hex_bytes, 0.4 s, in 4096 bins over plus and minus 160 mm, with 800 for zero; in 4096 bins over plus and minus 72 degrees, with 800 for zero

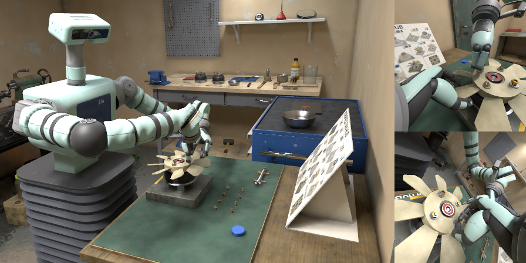R -45 446 1003, 1 100 0, 3 0 100, 0, tips 15 30 90, 15 48 92, 6 36 60. L -22 463 1073, -46 76 -45, -70 0 71, 20, tips 13 -17 105, 12 -62 106, 5 -36 62. Base. Camera 583, -1 32 95, 100 4 0

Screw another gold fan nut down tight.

7F87F1806805805A28FFF8008008008008008008018027CE800800800800800800C8A800800800800800800800800800800800800
